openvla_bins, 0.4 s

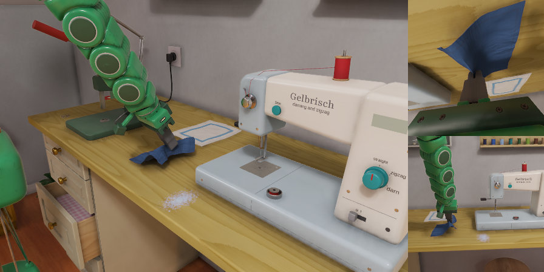R -92 19 908, 38 68 63, -65 -29 70, 2. Camera 1217, 0 -93 -38

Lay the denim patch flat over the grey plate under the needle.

168 115 91 130 122 124 9
